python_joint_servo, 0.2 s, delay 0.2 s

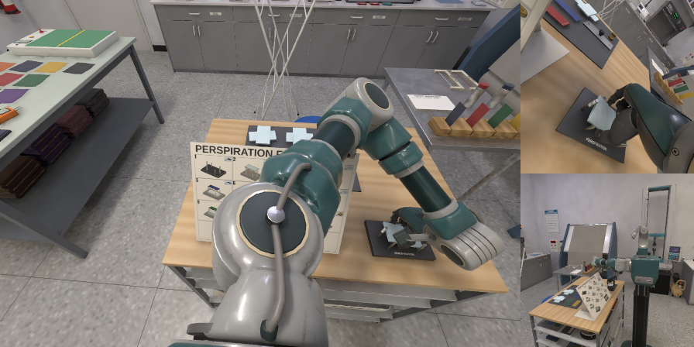R joints 100 117 109 106 131 92 36, -317 -378 51, -6 -3 -100, 0 -100 3, 35, tips 15 13 124, 16 80 125, 6 45 62, -10 43 56, -22 42 51. Torso joints 724. Base. Head -86 50. Camera 53 -82 640, 5 -64 -77, -100 -7 0
arm.servo_j([1.744, 2.042, 1.911, 1.849, 2.289, 1.613, 0.637])
arm.gripper.move(0.035)
arm.move_thumb(0.015, 0.013, 0.124)
arm.move_index(0.016, 0.080, 0.125)
arm.move_middle(0.006, 0.045, 0.062)
arm.move_ring(-0.010, 0.043, 0.056)
arm.move_little(-0.022, 0.042, 0.051)
torso.move(0.724)
base.move(0.000, 0.000, 0.000)
head.move(-1.498, 0.874)

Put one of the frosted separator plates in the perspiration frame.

arm.servo_j([1.778, 2.063, 1.923, 1.817, 2.308, 1.579, 0.614])
arm.gripper.move(0.020)
arm.move_thumb(0.015, 0.020, 0.124)
arm.move_index(0.016, 0.073, 0.125)
arm.move_middle(0.006, 0.045, 0.063)
arm.move_ring(-0.011, 0.044, 0.055)
head.move(-1.496, 0.874)
